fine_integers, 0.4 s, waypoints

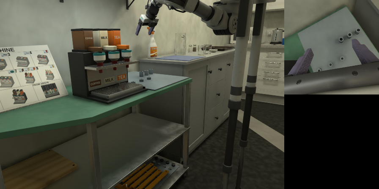R 741 41 1116, 61 -20 -77, -30 -95 1, 90. Base. Camera -131 1164 1103, 60 -75 -27, -79 -62 -3
74115,4076,111641,28176,-4246,10223,8968,0,0,0

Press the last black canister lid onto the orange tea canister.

done
